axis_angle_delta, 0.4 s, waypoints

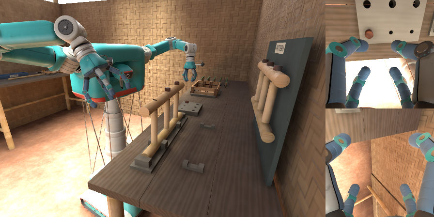R 466 -405 302, 55 12 -83, 72 -57 40, 99, tips 0 -56 123, 57 0 123, 0 57 123, -57 0 123. L 357 406 209, 9 -10 -99, 83 -55 13, 46, tips 0 30 123, 30 0 123, 0 -30 123, -30 0 123. Base. Camera 878 -755 449, -51 79 -34, 84 55 2

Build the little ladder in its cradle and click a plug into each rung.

right position: 0.0 0.0 0.0; rotation: -0.59 -0.80 -0.08 0.1; gripper: 10.0; thumb: 0.0 -0.1 0.1; index: 0.0 0.0 0.0; middle: 0.0 0.0 0.0; ring: 0.0 0.0 0.1
left position: -1.6 1.0 -12.9; rotation: 0.65 0.76 0.00 7.8; gripper: 4.6; thumb: 0.0 0.0 0.0; index: 0.1 0.0 0.0; middle: 0.0 -0.1 0.0; ring: 0.0 0.0 0.0
